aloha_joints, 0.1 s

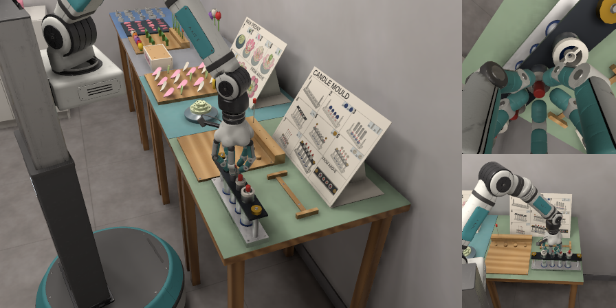R joints 60 39 104 2 36 -37, 326 -456 137, 2 0 -100, 91 -41 2, 26, tips 0 -20 146, 20 -7 146, 12 16 147, -13 18 147, -19 -6 146. Torso joints 785. Camera -177 -1219 799, 45 69 -56, 84 -54 0
[1.051, 0.683, 1.822, 0.027, 0.627, -0.654, 0.16, 0.000, -0.020, 0.146, 0.020, -0.007, 0.146, 0.012, 0.016, 0.147, -0.013, 0.018, 0.147, -0.019, -0.006, 0.146, 0.785]

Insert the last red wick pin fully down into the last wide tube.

[1.045, 0.639, 1.833, 0.025, 0.660, -0.647, 0.16, 0.000, -0.020, 0.146, 0.019, -0.006, 0.146, 0.012, 0.016, 0.147, -0.012, 0.017, 0.147, -0.019, -0.006, 0.146, 0.785]
